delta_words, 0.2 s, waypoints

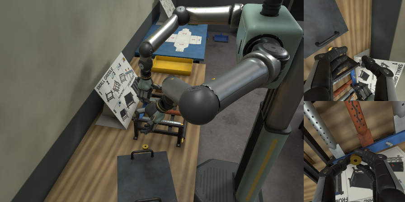R -37 823 1069, 0 100 1, -56 1 -83, 24, tips 0 -18 144, 23 8 144, 0 23 147, -23 11 145. L -55 739 768, -60 79 14, -71 -61 35, 36, tips 0 28 145, 23 -25 147, 0 -26 147, -23 -26 147. Base. Camera 933, 0 62 79, 100 1 0

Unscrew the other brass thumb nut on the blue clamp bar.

R left 2 near 2 tipnear 1 ccw 28 close 15t500505499i500504501m500489497r500503501 L right 0 open 1t500501500i500500500m500500500r500500500 B500500500
